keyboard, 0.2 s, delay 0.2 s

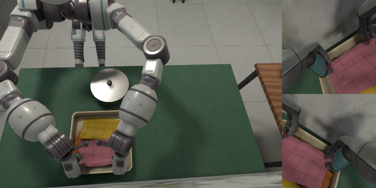R -262 986 67, -1 95 30, 6 30 -95, 18, tips 22 39 153, 30 77 154, 6 78 155. L -62 987 80, -2 96 29, -6 -29 95, 17, tips 21 -39 153, 30 -76 155, 6 -77 155. Base. Camera 1850, 5 90 42, 100 -5 0

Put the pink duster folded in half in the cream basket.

R> r3 k1 z9 thumb 0 -1 0 index 0 1 0 middle 0 2 0 L> r4 k1 z9 thumb 0 1 0 index 0 -1 0 middle 0 -1 0
